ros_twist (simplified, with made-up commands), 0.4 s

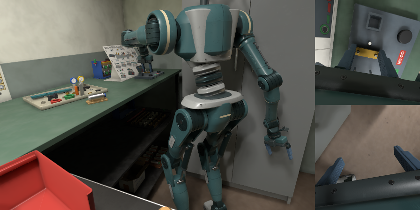R -155 -444 493, -27 -21 -94, -96 -5 29, 110. L 641 60 948, 17 -19 -97, -74 -67 0, 49. Base. Camera -726 567 1181, 87 -36 -34, -40 -91 -5

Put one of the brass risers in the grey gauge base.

right_twist: {linear: {x: 0.000, y: 0.000, z: 0.000}, angular: {x: 0.00, y: 0.00, z: 0.00}}
right_gripper: {position: 0.110}
left_twist: {linear: {x: 0.000, y: 0.000, z: -0.024}, angular: {x: 0.00, y: 0.00, z: 0.00}}
left_gripper: {position: 0.042}
cmd_vel: {linear: {x: 0.000, y: 0.000}, angular: {z: 0.000}}
